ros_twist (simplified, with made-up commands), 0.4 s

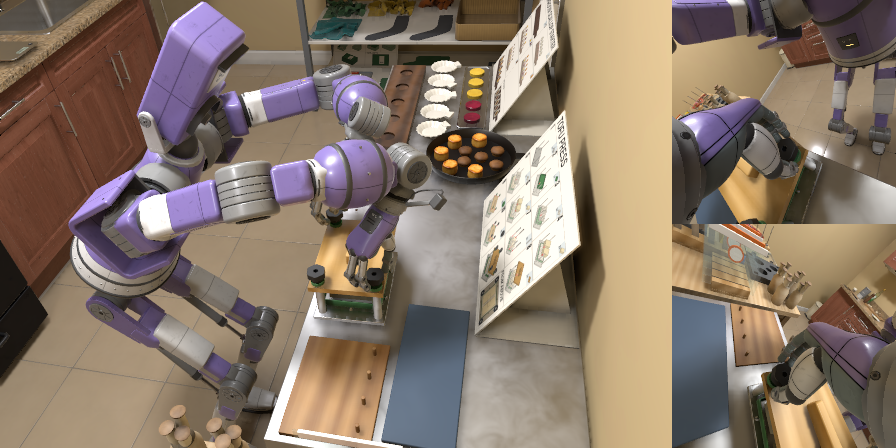R 543 -162 134, 0 0 -100, -62 -78 0, 40, tips 13 18 124, 24 73 125, 6 74 125, -10 42 57. L 422 14 134, 0 0 -100, 63 78 0, 40, tips 15 -19 125, 24 -75 125, 6 -74 125, -11 -42 57. Base. Camera 728 -914 936, -24 72 -65, 97 23 -10

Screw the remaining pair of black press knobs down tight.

right_twist: {linear: {x: 0.001, y: 0.001, z: 0.001}, angular: {x: 0.00, y: 0.01, z: 1.98}}
right_gripper: {position: 0.043}
right_thumb: {thumb_x: 0.004, thumb_y: 0.000, thumb_z: 0.000}
right_index: {index_x: 0.000, index_y: 0.000, index_z: 0.000}
right_middle: {middle_x: 0.003, middle_y: -0.001, middle_z: 0.000}
right_ring: {ring_x: 0.000, ring_y: -0.002, ring_z: 0.012}
left_twist: {linear: {x: 0.000, y: 0.000, z: 0.000}, angular: {x: 0.01, y: 0.00, z: 1.98}}
left_gripper: {position: 0.043}
left_thumb: {thumb_x: 0.000, thumb_y: -0.002, thumb_z: 0.001}
left_index: {index_x: 0.000, index_y: 0.002, index_z: 0.000}
left_middle: {middle_x: 0.000, middle_y: 0.000, middle_z: 0.000}
left_ring: {ring_x: 0.001, ring_y: 0.004, ring_z: 0.013}
cmd_vel: {linear: {x: 0.000, y: 0.000}, angular: {z: 0.000}}
